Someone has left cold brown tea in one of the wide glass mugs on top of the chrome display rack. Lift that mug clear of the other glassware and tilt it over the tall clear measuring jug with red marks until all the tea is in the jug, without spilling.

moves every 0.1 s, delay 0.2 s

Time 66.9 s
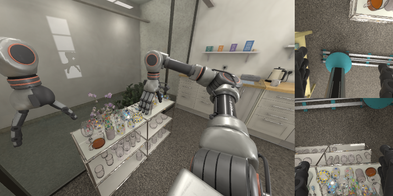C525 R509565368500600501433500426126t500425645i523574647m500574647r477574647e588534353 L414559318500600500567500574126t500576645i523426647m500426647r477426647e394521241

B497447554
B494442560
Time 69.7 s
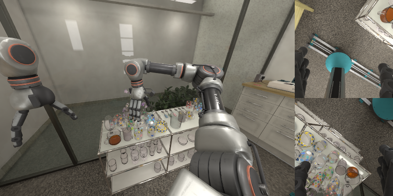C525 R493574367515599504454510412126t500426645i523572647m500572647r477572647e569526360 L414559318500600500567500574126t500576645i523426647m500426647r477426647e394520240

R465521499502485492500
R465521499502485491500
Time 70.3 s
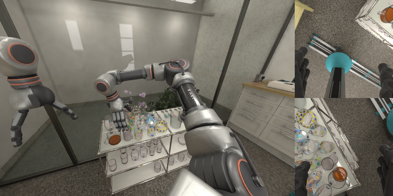C525 R469588367533593515490519402126t500426645i523572647m500572647r477572647e535520362 L414559318500600500567500574126t500576645i523426647m500426647r477426647e394521240

R467523500502485492500e452506489
R467523501502485491500
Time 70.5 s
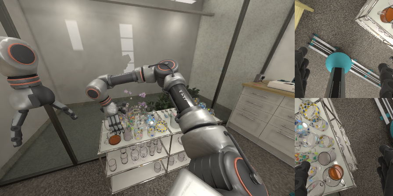C525 R460594367538590520506520402126t500426645i523572647m500572647r477572647e519523360 L414559318500600500567500574126t500576645i523426647m500426647r477426647e394521240

R467523501502485491500
R467524501501484492500
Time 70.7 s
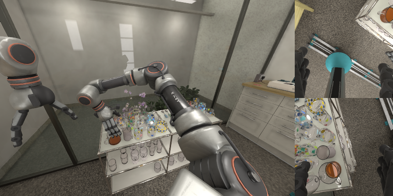C525 R454598367541588525515520403126t500426645i523572647m500572647r477572647e513523358 L414559318500600500567500574126t500576645i523426647m500426647r477426647e394520240

R468525502501484492500
R469526503502485492500
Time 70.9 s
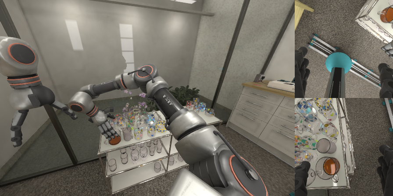C525 R447603368544585530528519406126t500426645i523572647m500572647r477572647e503526355 L414559318500600500567500574126t500576645i523426647m500426647r477426647e394520240

R470526504502485492500
R471527506502484491500
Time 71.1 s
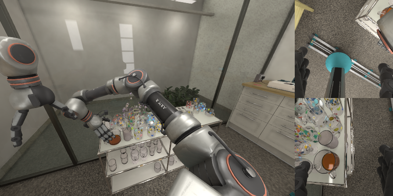C525 R440609368546581536540517410126t500426645i523572647m500572647r477572647e493531352 L414559318500600500567500574126t500576645i523426647m500426647r477426647e394521240

R472528507502484491500
R474529509502485492500e473532483
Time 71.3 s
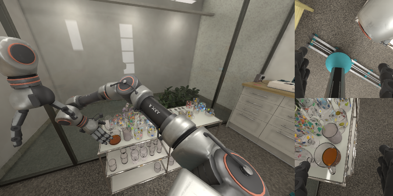C525 R433615369547578542551515415126t500426645i523572647m500572647r477572647e485536348 L414559318500600500567500574126t500576645i523426647m500426647r477426647e394520240

R477530511502485492500e478535485
R483532514502485492500e483537489
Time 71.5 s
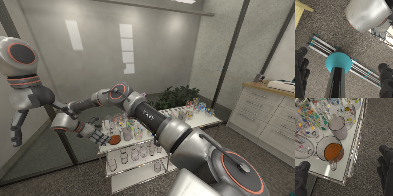C525 R427621371547574548562512422126t500426645i523572647m500572647r477572647e477542343 L414559318500600500567500574126t500576645i523426647m500426647r477426647e394521240

R489531516501485492500e490533493
R496526517501487493500e496524498
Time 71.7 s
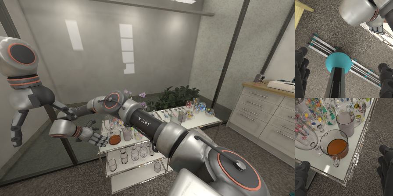C525 R422628374546570554571508430126t500426645i523572647m500572647r477572647e472550340 L414559318500600500567500574126t500576645i523426647m500426647r477426647e394521240

R501521516502490495500e501518501
R503513512501493497500e505510505
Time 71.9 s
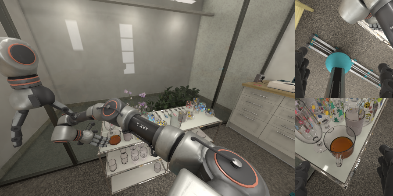C525 R421634377545567559578503438126t500426645i523572647m500572647r477572647e470558338 L414559318500600500567500574126t500576645i523426647m500426647r477426647e394520240

R504508507500496498500e504503504
R502503504501498499500e503500502
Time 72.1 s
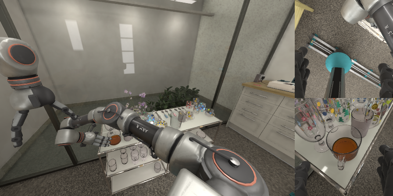C525 R421639380543565563582501443126t500426645i523572647m500572647r477572647e469562337 L414559318500600500567500574126t500576645i523426647m500426647r477426647e394521240

Re500500500
hold
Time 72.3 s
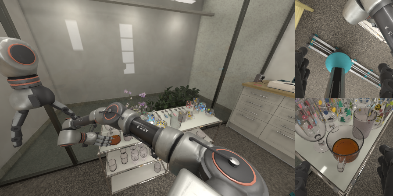C525 R422640382542564564584500445126t500426645i523572647m500572647r477572647e470563338 L414559318500600500567500574126t500576645i523426647m500426647r477426647e394520240

hold
R503502503t500501500
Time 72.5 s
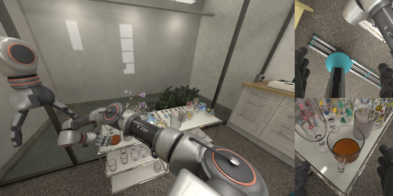C525 R421640382542564564584500445126t500426645i523572647m500572647r477572647e470563338 L414559318500600500567500574126t500576645i523426647m500426647r477426647e394520240

R507506506
R511511512
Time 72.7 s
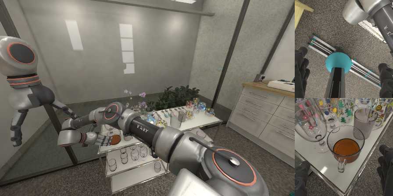C525 R422639382542564564584500445126t500426645i523572647m500572647r477572647e470563338 L414559318500600500567500574126t500576645i523426647m500426647r477426647e394520240

R514516517e512509511
R514519519e514516512
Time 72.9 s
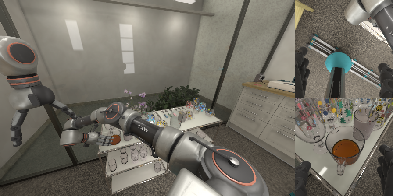C525 R423641384542564564584500445126t500427645i523572647m500572647r477572647e471563339 L414559318500600500567500574126t500576645i523426647m500426647r477426647e394520240

R514520519e511515509
R512517518
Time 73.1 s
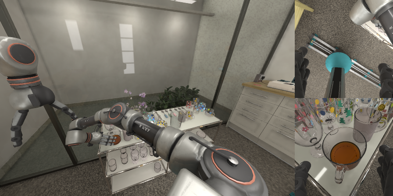C525 R427645388542564564584500445126t500427645i523572647m500572647r477572647e473566342 L414559318500600500567500574126t500576645i523426647m500426647r477426647e394521240

R509514515t500502500i500498500m500498500r500498500
R508512511t500508500i500492500m500492500r500492500
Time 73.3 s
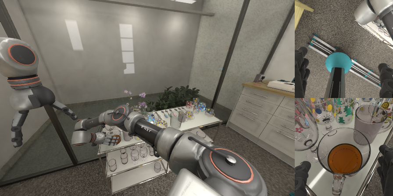C525 R430650392542564564584500445126t500427645i523572647m500572647r477572647e475570343 L414559318500600500567500574126t500576645i523426647m500426647r477426647e394521240

R506509509t500512500i500489500m500489500r500489500
R504505506t500511500i500489500m500489500r500489500
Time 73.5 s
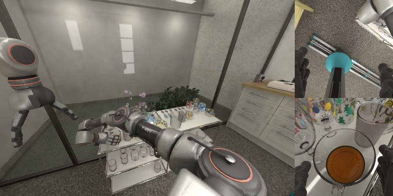C525 R432653395542564564584500445125t500428645i523571647m500571647r477571647e477572344 L414559318500600500567500574126t500576645i523426647m500426647r477426647e394521240

R502503503t500508499i500490499m500490499r500490499
Rt500506499i500490499m500490499r500490499
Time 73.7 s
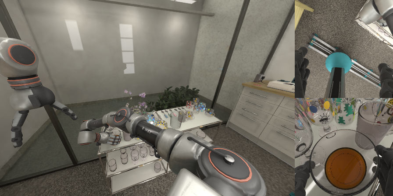C525 R433655397542564564584500445109t500436645i523563647m500563647r477563647e477573345 L414559318500600500567500574126t500576645i523426647m500426647r477426647e394521240

R500501500t500505500i500489500m500489500r500489500
Rt500500501i500499500m500498500r500499500
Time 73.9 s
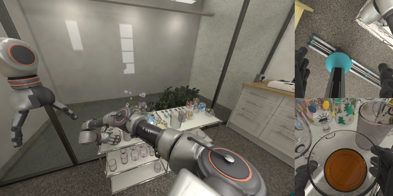C525 R433655397542564564584500445099t500440645i523557647m500557647r477557647e478574345 L414559318500600500567500574126t500576645i523426647m500426647r477426647e394521240

Rt500516503i500495501m500493501r500494501
Rt500532501i500489501m500487501r500488501
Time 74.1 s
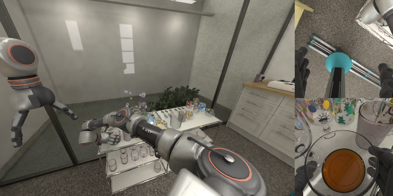C525 R433655397542564564584500445097t500439645i523553646m500554646r477553646e478574345 L414559318500600500567500574126t500576645i523426647m500426647r477426647e394521240

Rt500536500i500485501m500484501r500485501
Rt500535498i500478499m500477499r500478499
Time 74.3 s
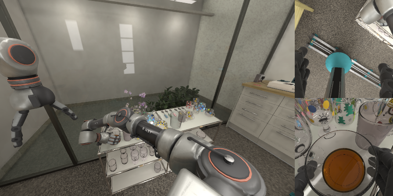C525 R433655397542564565584500445096t500440646i523554647m500555646r477553647e478574345 L414559318500600500567500574126t500576645i523426647m500426647r477426647e394521240

Rt500536496m500476499
hold
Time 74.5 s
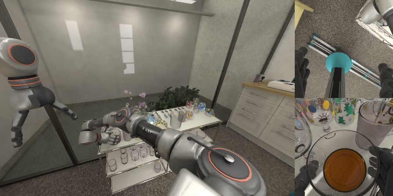C525 R433655397542564564584500445095t500443646i523554647m500555647r477554647e478574345 L414559318500600500567500574126t500576645i523426647m500426647r477426647e394521240

Rt500536497
hold
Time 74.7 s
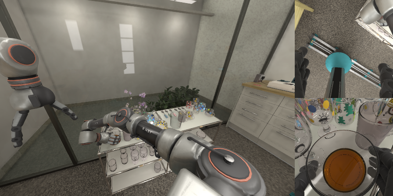C525 R433655397542564564584500445094t500442645i523553646m500554646r477553647e478574345 L414559318500600500567500574126t500576645i523426647m500426647r477426647e394521240

R500499499
R501497497
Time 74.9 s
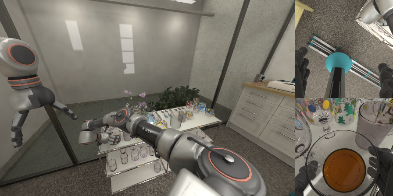C525 R433655397542564564584500445094t500442645i523553646m500554646r477553647e478574345 L414559318500600500567500574126t500576645i523426647m500426647r477426647e394521240

R502494495
R503489493
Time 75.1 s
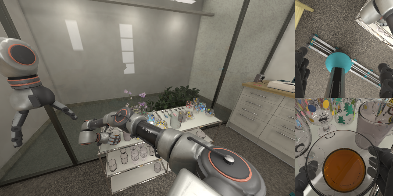C525 R433655397542564564584500445094t500442645i523553646m500554646r477553647e478574345 L414559318500600500567500574126t500576645i523426647m500426647r477426647e394521240

R504483489
R505477486
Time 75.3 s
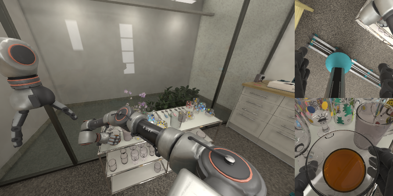C525 R434654395542564564584500446094t500442645i523553646m500554646r477553647e478572346 L414559318500600500567500574126t500576645i523426647m500426647r477426647e394521240

R506469484
R508462483
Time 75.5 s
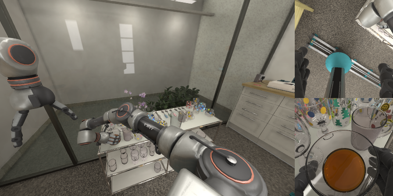C525 R435650393542564565584500446094t500442645i523553646m500554646r477553647e480569347 L414559318500600500567500574126t500576645i523426647m500426647r477426647e394521240

R511456484
R515453487
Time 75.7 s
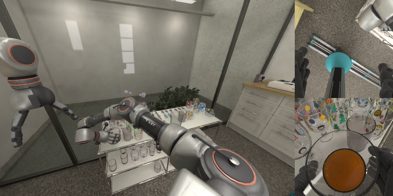C525 R436642389541564565584500446094t500442645i523553646m500554646r477553647e482563350 L414559318500600500567500574126t500576645i523426647m500426647r477426647e394521240

R521453491499502500500
R528457496499503500500
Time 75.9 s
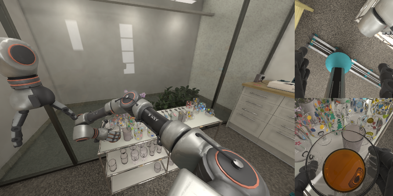C525 R439633386541564565584500446094t500442645i523553646m500554646r477553647e485555352 L414559318500600500567500574126t500576645i523426647m500426647r477426647e394521240

R536464504500504500500
R542471510500505499500
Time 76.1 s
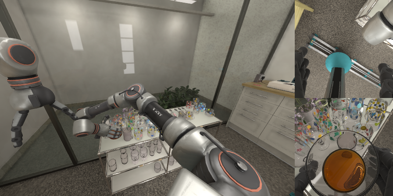C525 R444623384542565564583500445094t500442645i523553646m500554646r477553647e491547355 L414559318500600500567500574126t500576645i523426647m500426647r477426647e394521240

R545478516500506499500
R545484520500507500500
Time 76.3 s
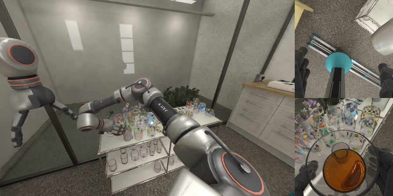C525 R453616386543564563582501443094t500442645i523553646m500554646r477553647e498541358 L414559318500600500567500574126t500576645i523426647m500426647r477426647e394521240

R546488523500507499500
R545491525500507499500e537492508
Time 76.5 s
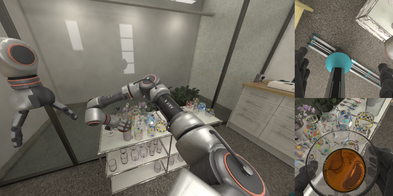C525 R463611389546564561579501439094t500442645i523553646m500554646r477553647e507538361 L414559318500600500567500574126t500576645i523426647m500426647r477426647e394521240

R544494527500508500500
R543495528500508500500
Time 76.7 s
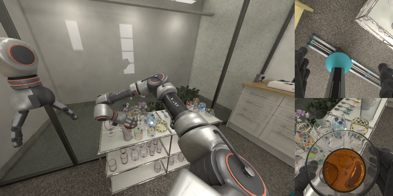C525 R473609394550564558576500435094t500442645i523553646m500554646r477553647e517536364 L414559318500600500567500574126t500576645i523426647m500426647r477426647e394521240

R543496529500508500500
R543498529500508501500
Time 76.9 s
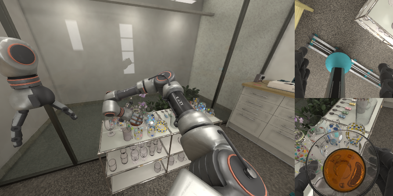C525 R483608400553565555572500431094t500442645i523553646m500554646r477553647e525534366 L414559318500600500567500574126t500576645i523426647m500426647r477426647e394521240

R543499528500508503500
R543499529501508505500
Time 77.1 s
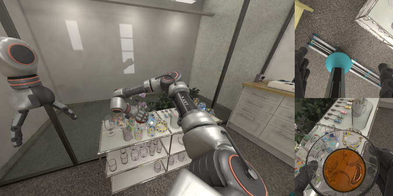C525 R492607407556565552568500427094t500442645i523553646m500554646r477553647e533535367 L414559318500600500567500574126t500576645i523426647m500426647r477426647e394521240

R543499528501508507500e543513501
R544499528500508508500
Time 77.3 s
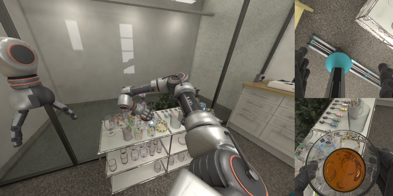C525 R502607413557567548563502422094t500442645i523553646m500554646r477553647e542536367 L414559318500600500567500574126t500576645i523426647m500426647r477426647e394521240

R545500527500508509500
R544501526500507510500e543518494
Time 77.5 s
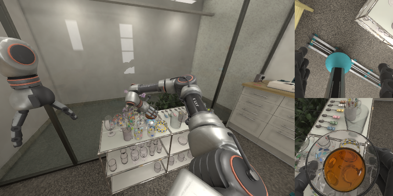C525 R512608419556570545558506419094t500442645i523553646m500554646r477553647e551539368 L414559318500600500567500574126t500576645i523426647m500426647r477426647e394521240

R543500526500505511500
R543500526500505511500
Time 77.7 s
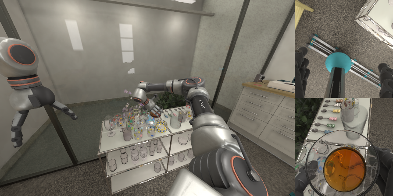C525 R522608425553574541552510415094t500442645i523553646m500554646r477553647e561542367 L414559318500600500567500574126t500576645i523426647m500426647r477426647e394521240

R539500524500504510500
R534501522500503509500
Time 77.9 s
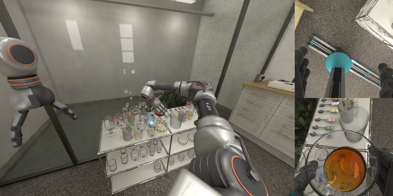C525 R531608431548579539548514413094t500442645i523553646m500554646r477553647e570546365 L414559318500600500567500574126t500576645i523426647m500426647r477426647e394521240

R528500520500502507500
R524500517500501506500
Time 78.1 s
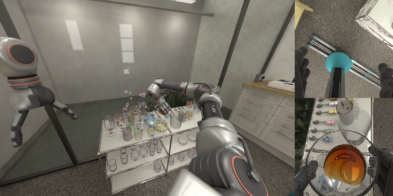C525 R540609436543582537544517412094t500442645i523553646m500554646r477553647e577549363 L414559318500600500567500574126t500576645i523426647m500426647r477426647e394521240

R519500513501500505500
R515500510501500503500
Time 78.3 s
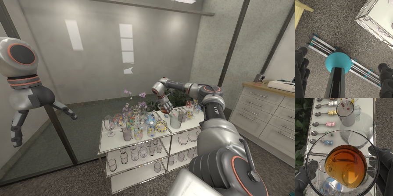C525 R546609441539585536542518411094t500442645i523553646m500554646r477553647e581551361 L414559318500600500567500574126t500576645i523426647m500426647r477426647e394521240

R510500507500500502500
R505500505500500501500
